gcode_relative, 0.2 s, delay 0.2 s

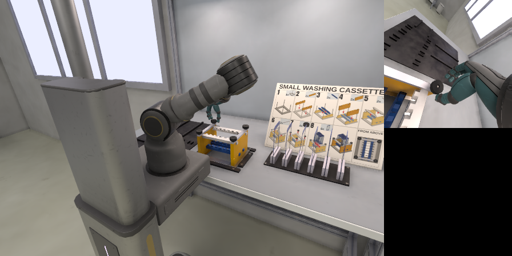R 442 30 125, 0 0 -100, 36 93 0, 44, tips 12 11 105, 18 68 106, 4 68 105. Base. Camera -394 -447 502, 74 54 -40, 56 -82 -8

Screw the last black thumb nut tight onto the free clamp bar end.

G91 G1 X-1.5 Y0.5 Z0.4 A0.0 B0.0 C0.0 S44.4
